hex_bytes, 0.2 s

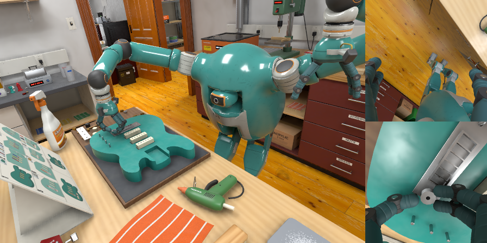R -346 464 815, 0 100 0, 97 0 -26, 18, tips 0 -18 129, 12 17 130, -12 17 130. L 361 263 570, 0 100 0, -99 0 13, 126, tips 0 75 145, 12 -74 147, -12 -74 147. Base. Camera 1397, -5 48 88, 99 11 0

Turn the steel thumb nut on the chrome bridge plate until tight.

7FA8037FF8037FF266DBA800800800800800800800800800800800800800800800000800800800800800800800800800800800800
